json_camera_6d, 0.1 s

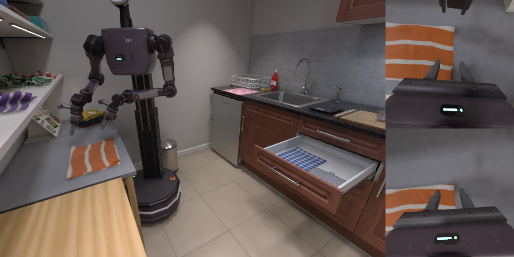R -758 22 1162, -30 94 15, -47 -28 84, 47. L -606 -12 1234, -52 85 0, -47 -29 84, 47. Base. Camera 1356, -2 -92 -39
{"right": {"position": [-0.758, 0.022, 1.162], "rotation": [-0.831, -0.183, -0.525, -0.467, -0.282, 0.838], "gripper": 0.047}, "left": {"position": [-0.606, -0.012, 1.234], "rotation": [-0.714, -0.435, -0.548, -0.467, -0.286, 0.837], "gripper": 0.047}, "base": [0.000, 0.000, 0.000]}

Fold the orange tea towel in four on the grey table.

{"right": {"position": [-0.758, 0.038, 1.169], "rotation": [-0.832, -0.184, -0.524, -0.466, -0.282, 0.839], "gripper": 0.047}, "left": {"position": [-0.606, 0.005, 1.242], "rotation": [-0.714, -0.436, -0.548, -0.468, -0.286, 0.836], "gripper": 0.047}, "base": [0.000, 0.000, 0.000]}
